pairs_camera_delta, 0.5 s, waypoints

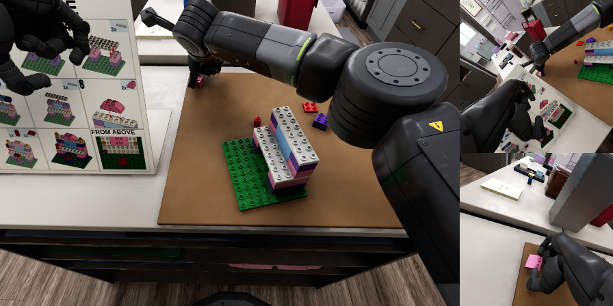R -89 -200 607, -24 54 81, 26 -77 59, 19, tips 17 23 106, 17 71 107, 6 43 74, -10 40 66, -22 39 59. L -209 -97 281, 1 60 80, -37 75 -56, 21, tips 16 -22 107, 17 -72 108, 7 -44 74, -10 -41 66, -21 -39 59. Base. Head 2 42. Camera 387, 0 -60 -80

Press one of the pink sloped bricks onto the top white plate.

R: position x=+1 y=+1 z=+1 grip=-7 thumb thumb_x=+1 thumb_y=+4 thumb_z=+1 index index_x=+1 index_y=-5 index_z=+1 middle middle_x=+0 middle_y=+0 middle_z=+1 ring ring_x=+0 ring_y=+0 ring_z=+0 little little_x=+0 little_y=+0 little_z=+0 | L: position x=+0 y=+1 z=+0 rotation rx=+0.1 ry=-0.1 rz=+0.1 grip=-1 thumb thumb_x=+1 thumb_y=+0 thumb_z=+0 index index_x=+0 index_y=+0 index_z=+0 middle middle_x=+0 middle_y=+0 middle_z=+0 ring ring_x=+0 ring_y=+0 ring_z=+0 little little_x=+0 little_y=+0 little_z=+0 | base forward=+0 left=+0 turn_left=+0.0 | head pan=+0.8 tilt=+0.1
